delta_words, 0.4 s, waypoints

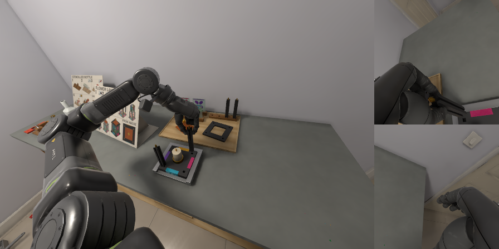R 329 91 67, 0 100 0, 69 0 72, 96, tips 15 -12 123, 21 106 124, 4 106 125, -13 107 122, -28 104 102. L -25 305 344, 0 100 1, -100 0 6, 4, tips 15 -33 124, 16 -59 126, 7 -45 63, -10 -42 56, -22 -42 51. Base. Head 44 31. Camera 493, -7 62 78, 99 12 0

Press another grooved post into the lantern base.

R left 1t500500500 L left 40 down 25 near 65 cw 17 close 4t502480492i504520492m500500500r500501501l500500500 B500500500
